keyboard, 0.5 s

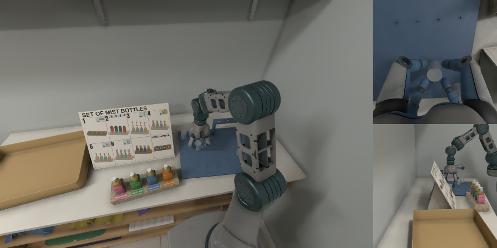R 66 660 528, 0 100 -1, -73 0 68, 49, tips 0 -34 158, 35 0 157, 0 34 157, -34 0 157. Base. Camera 717, 0 70 72, 100 0 0

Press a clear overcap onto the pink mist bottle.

> x31 thumb 0 11 -2 index -12 0 -1 middle 0 -12 -1 ring 12 0 -1
